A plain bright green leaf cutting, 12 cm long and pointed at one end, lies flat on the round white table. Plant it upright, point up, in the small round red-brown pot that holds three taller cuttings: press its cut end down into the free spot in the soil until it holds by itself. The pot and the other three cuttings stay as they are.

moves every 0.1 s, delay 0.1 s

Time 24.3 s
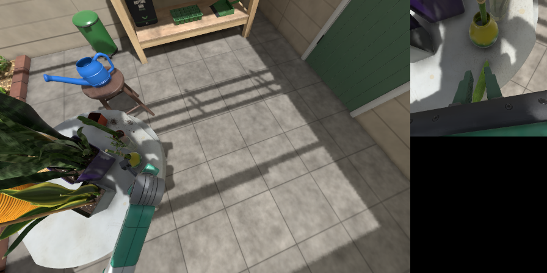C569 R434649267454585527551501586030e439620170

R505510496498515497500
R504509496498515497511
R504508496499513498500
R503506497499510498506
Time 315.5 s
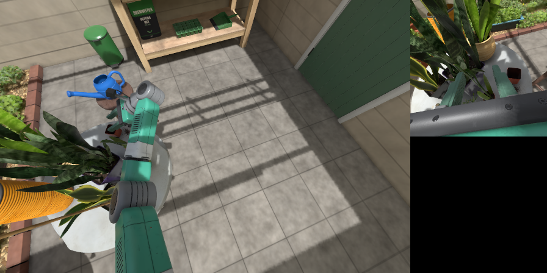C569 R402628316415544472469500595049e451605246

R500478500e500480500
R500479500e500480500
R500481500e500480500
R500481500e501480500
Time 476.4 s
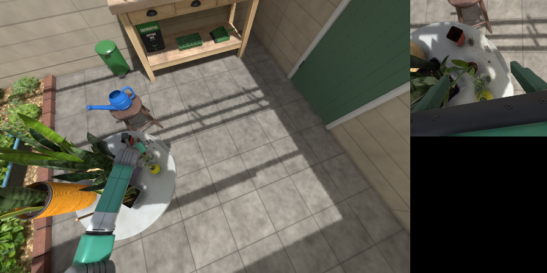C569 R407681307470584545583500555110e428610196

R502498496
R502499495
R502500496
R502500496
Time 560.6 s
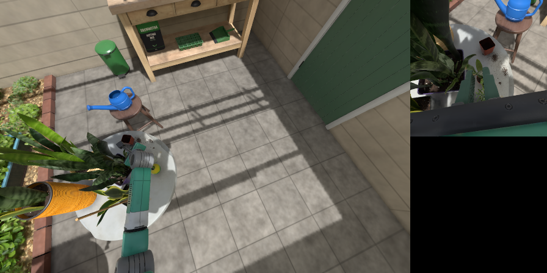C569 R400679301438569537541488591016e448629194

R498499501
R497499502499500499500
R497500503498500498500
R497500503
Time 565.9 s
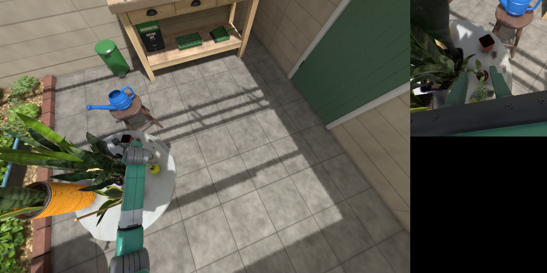C569 R400675302442574534540489591039e445627196

hold
hold
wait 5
R501501499499502500500
R501502498498505500503
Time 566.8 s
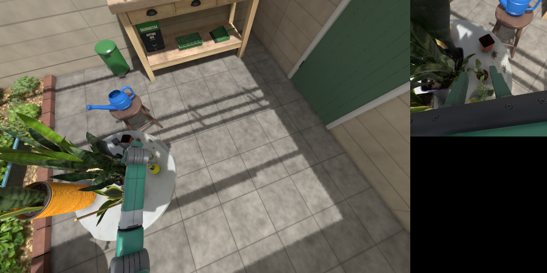C569 R400675302442574534540489591039e445627196

R502503498497508499500
R502504498496510499500
R502504497496511499500
R502504496496511499500e495497492
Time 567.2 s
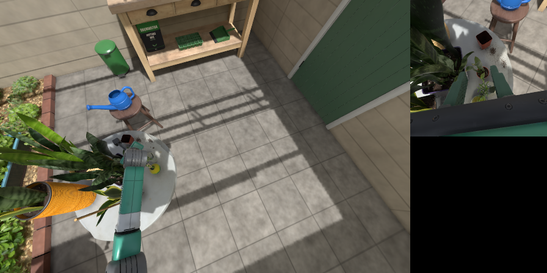C569 R401676301446576537549493587042e443626194

R503504497496511499500
R503504498496511499500
R502504497496511499500
R502505497497510499500
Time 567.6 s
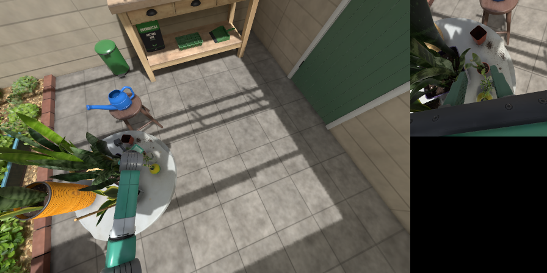C569 R402677300452578540561497579042e441624190

R500506499497508499500
R499507501498505499500
R498505502499503500500
R498505502
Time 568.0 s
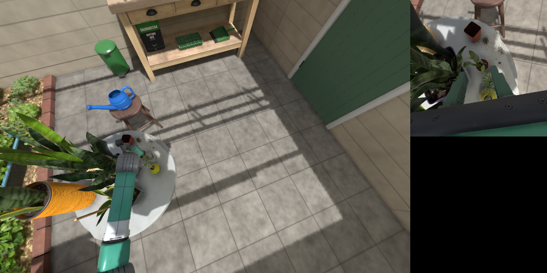C569 R402680299459581542571500571042e438621189

R498504502
R499503502
hold
hold
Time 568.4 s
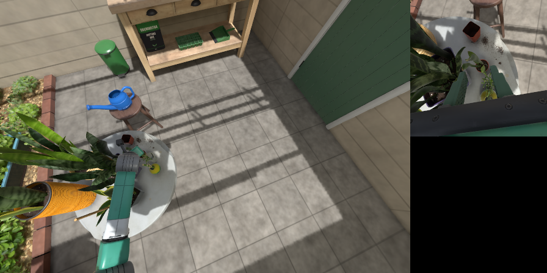C569 R402682300459581542572500570042e437621190

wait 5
R499500500
R498500501
R497499502
R498499502
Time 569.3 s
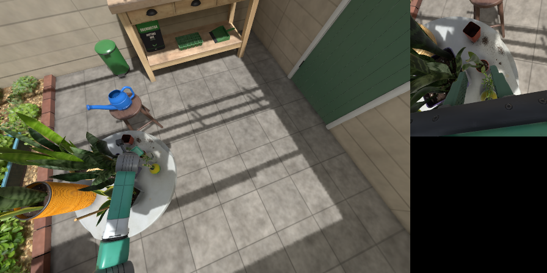C569 R401682300459581542572500570042e437621191

R498499502
R498499503
R498499503
R498499503
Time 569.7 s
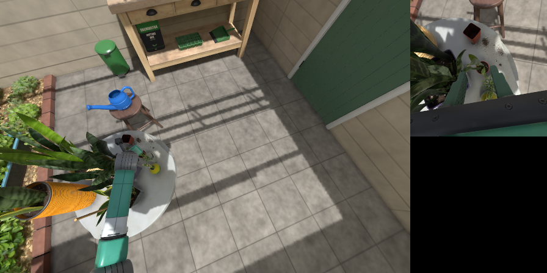C569 R400681302459581542572500570042e437620192

R498499503
R499500503
R499500503
R499499502
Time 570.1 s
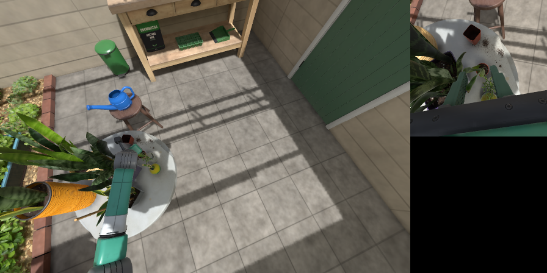C569 R400681303459581542572500570042e436620193

R499500502
R499500500
hold
hold
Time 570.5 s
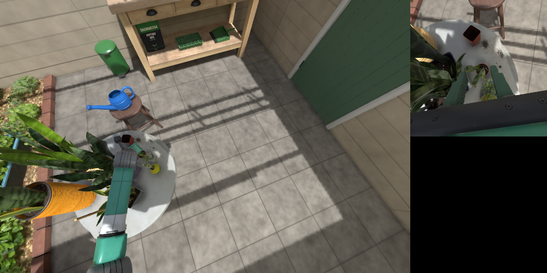C569 R399681303459581542572500570042e436619194

hold
hold
hold
R502498498500500500507
R504496495500500500522
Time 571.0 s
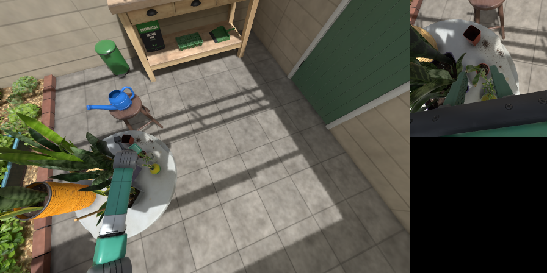C569 R399681303459581542572500570043e436619194

R506496493500502500500e504504490
R507498493500504501521
R509502493501508502500
R510506494501511503521
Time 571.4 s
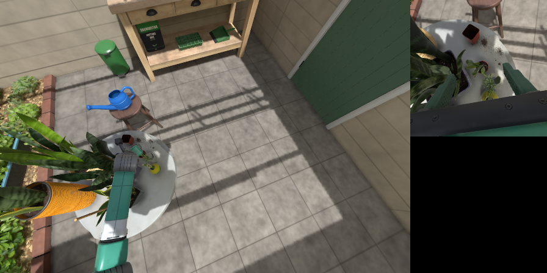C569 R402679300460580544575501567085e437620190

R510508495500511503500
R510509496500512503504
R506511497501511503500
R502513497501511503500
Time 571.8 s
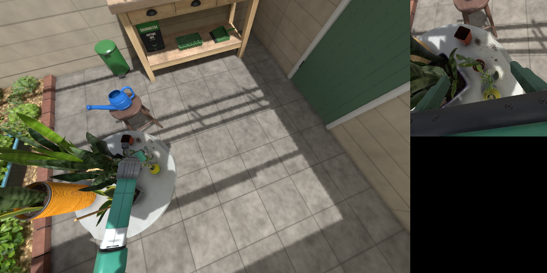C569 R406683298464578551585504553110e436620184

R499513498501510503500
R497513499501509502500
R497514500501509502500
R497513502500507502500e497498503
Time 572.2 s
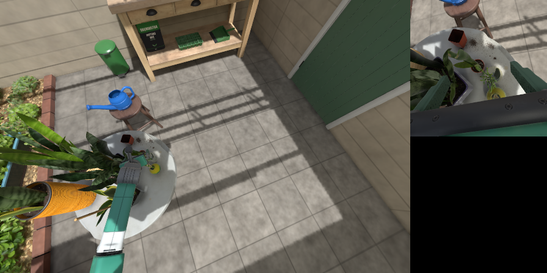C569 R405689298469576557591507541110e435618182

R498513504500504501500e500501507
R497511507e501501510
R497509507e501501511
R498508506e501501509
